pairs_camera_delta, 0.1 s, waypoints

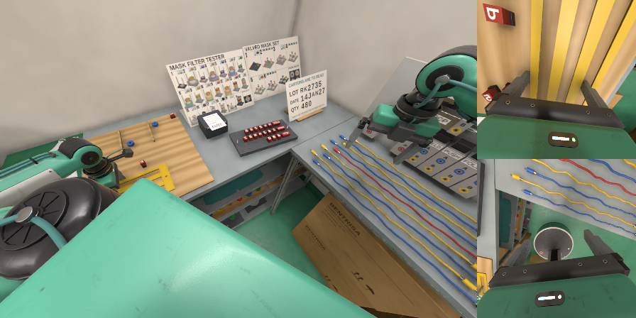R 374 -22 442, 0 63 78, 87 38 -31, 110. L -439 115 604, -1 63 77, 50 67 -55, 105. Base. Head 29 51. Camera 563, 0 -63 -78

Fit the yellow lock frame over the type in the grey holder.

R: position x=+0 y=+0 z=+1 | L: position x=+0 y=+1 z=+1 rotation rx=-0.1 ry=+0.5 rz=-0.3 grip=-10 | base forward=+0 left=+0 turn_left=+0.0
